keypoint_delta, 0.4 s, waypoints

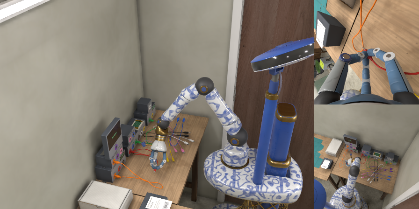R -64 1277 1348, -20 79 -59, 24 62 75, 1, tips 0 -4 144, 10 4 145, -11 4 145. Base. Camera 2189, -2 54 84, 100 4 0

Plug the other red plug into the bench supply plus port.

R490498490441513558451506545t500504498i478495486m522494486 B500500500
